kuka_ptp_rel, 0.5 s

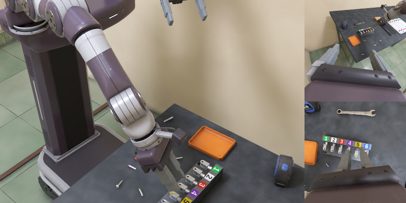R joints 10 80 -11 52 28 37 125, 720 -246 891, 45 20 -87, 43 -90 1, 30. L joints 8 -8 32 134 -49 -43 -161, 432 122 1074, 74 -42 -52, -49 -87 0, 94. Torso joints 722. Camera 1119 -723 1627, -55 55 -63, 72 70 -1

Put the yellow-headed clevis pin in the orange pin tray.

R: PTP_REL {A1 -0.15, A2 2.17, A3 -0.22, A4 -2.74, A5 -0.66, A6 0.54, A7 1.15}
L: PTP_REL {A1 -0.01, A2 0.05, A3 -0.01, A4 -0.05, A5 -0.01, A6 0.02, A7 0.02}
